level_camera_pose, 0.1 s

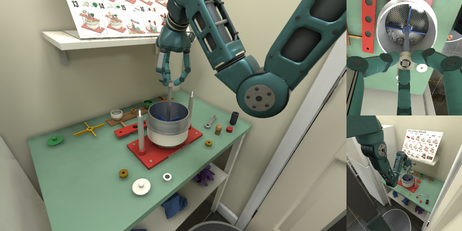R 1 181 495, -4 100 0, 37 2 -93, 20, tips 0 -17 152, 17 10 152, -15 9 152. Base. Camera 1237, 3 53 84, 100 -6 0
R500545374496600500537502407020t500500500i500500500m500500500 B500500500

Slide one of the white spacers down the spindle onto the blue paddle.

R500554374496600501537502407004t500509496i485493492m514493493
